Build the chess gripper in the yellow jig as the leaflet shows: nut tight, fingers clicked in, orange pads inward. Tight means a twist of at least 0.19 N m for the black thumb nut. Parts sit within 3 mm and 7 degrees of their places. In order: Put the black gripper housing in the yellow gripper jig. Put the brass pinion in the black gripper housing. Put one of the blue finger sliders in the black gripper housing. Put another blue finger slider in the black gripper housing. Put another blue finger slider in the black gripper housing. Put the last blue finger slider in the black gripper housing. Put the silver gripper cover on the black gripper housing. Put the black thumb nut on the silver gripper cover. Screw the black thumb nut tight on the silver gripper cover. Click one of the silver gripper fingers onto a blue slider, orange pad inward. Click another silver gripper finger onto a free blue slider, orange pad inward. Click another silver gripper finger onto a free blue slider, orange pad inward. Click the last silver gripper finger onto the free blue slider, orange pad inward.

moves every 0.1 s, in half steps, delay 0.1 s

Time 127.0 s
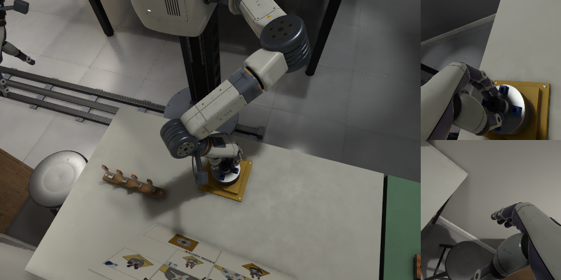C560 R361637385500600500468500405096t515488623i521606624m504606625r487607622l472604602e324620471 L501687338500600500407500464027t515475624i524432625m507433625r490460566l479460559e538614378

L500500500
Lt500497500i500501500m500502500
L498500500500502500500t500495500i500504500m500505500
L500500500500504500500t500495500
L500500500500506500500t499500500i500504500m500505500
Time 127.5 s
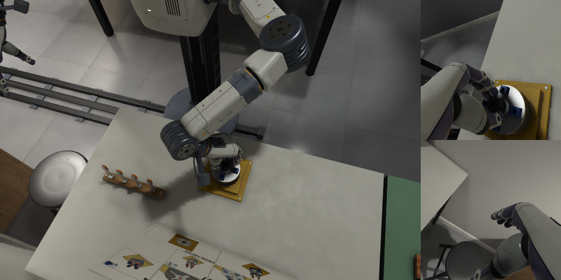C560 R361637385500600500468500405096t515488623i521606624m504606625r487607622l472604602e324620471 L501687338500600500407500464024t515473624i524434625m507435625r490460566l479460559e537614377

Lt500501500i500504501m499500500
L500502500500504500500i500504500
L500502500500504500500
L500500500500508500500t500493499i499502499m500504499
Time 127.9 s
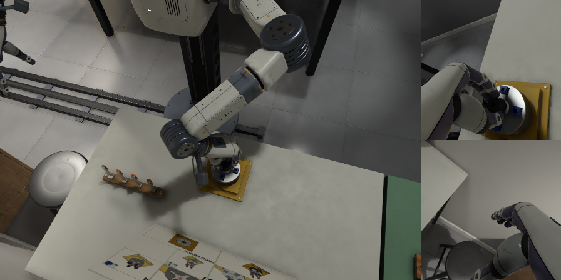C560 R361637385500600500468500405096t515488623i521606624m504606625r487607622l472604602e324620471 L501687338500600500406500467022t515473625i524438626m506436626r490460566l479460559e537613378

L500500500500514500500t500488497i499504498m500507498r500500497l500500498
L500500500500542500500t501485496i499506498m500508497
L500500498500578500500t500489497i499505498m500505498r500500497l501500497e529480513
L498500500500598500500r500500497
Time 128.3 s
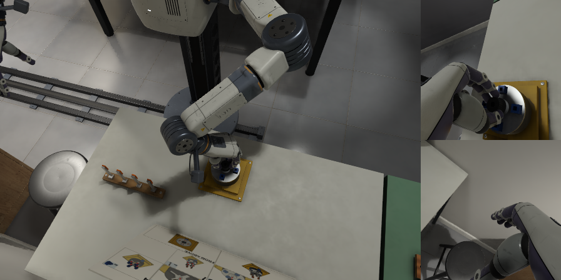C560 R361637385500600500468500405096t515488623i521606624m504606625r487607622l472604602e324620472 L501687338500600500402500482019t516471624i524438625m506438625r490460564l478460558e539613378

L498500500500602500500t500489497m500505498r500500497l501499498
L498500500500602500500t500487496i499506498m500506497r500500497l500500498e567486533
L500500500500604502500t500486496i499507498m500507497r500500497l500500498e582508541
L500500502500604502500l500500498
